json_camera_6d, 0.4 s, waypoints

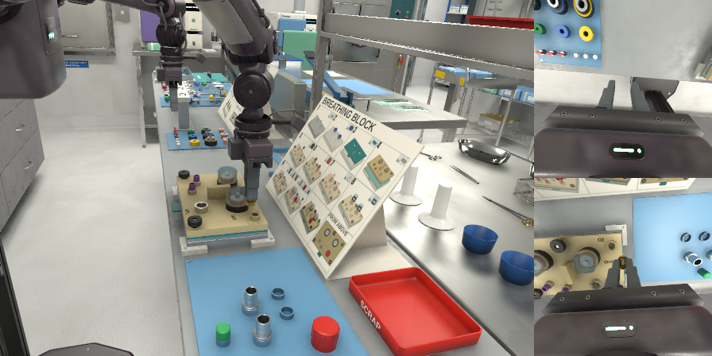R -32 28 785, -5 91 40, 30 40 -87, 10. L -287 -223 1210, -5 91 40, 28 40 -87, 27. Base. Camera 1321, 6 -91 -40
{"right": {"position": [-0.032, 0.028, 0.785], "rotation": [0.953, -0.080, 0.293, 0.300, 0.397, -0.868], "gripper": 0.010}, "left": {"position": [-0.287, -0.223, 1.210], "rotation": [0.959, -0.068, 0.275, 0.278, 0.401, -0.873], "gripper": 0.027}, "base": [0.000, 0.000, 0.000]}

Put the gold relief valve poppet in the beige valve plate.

{"right": {"position": [-0.123, -0.014, 0.817], "rotation": [0.792, -0.205, 0.576, 0.609, 0.350, -0.712], "gripper": 0.000}, "left": {"position": [-0.287, -0.222, 1.210], "rotation": [0.959, -0.067, 0.275, 0.278, 0.401, -0.873], "gripper": 0.027}, "base": [0.000, 0.000, 0.000]}
